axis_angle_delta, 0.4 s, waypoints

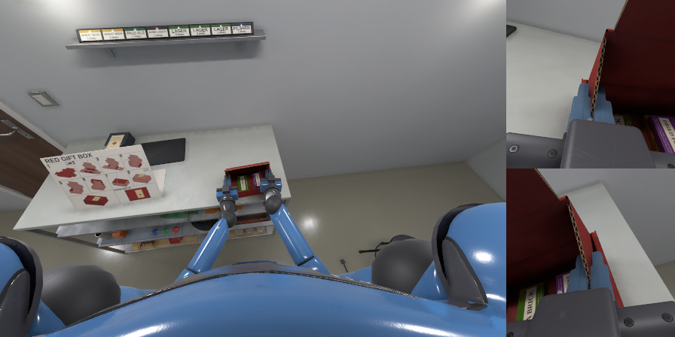R 559 -115 129, 93 -4 -37, -6 -100 -3, 6. L 548 94 117, 98 4 -17, 5 -100 4, 6. Base. Head -4 56. Camera 102 -5 851, 56 -4 -83, -7 -100 0

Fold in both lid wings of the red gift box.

right position: -1.0 -0.1 -1.7; rotation: -0.07 -1.00 0.01 10.7; gripper: 0.0
left position: -0.3 0.1 -1.0; rotation: 0.18 -0.98 0.00 2.1; gripper: 0.0
base: 0.0 0.0 0.0
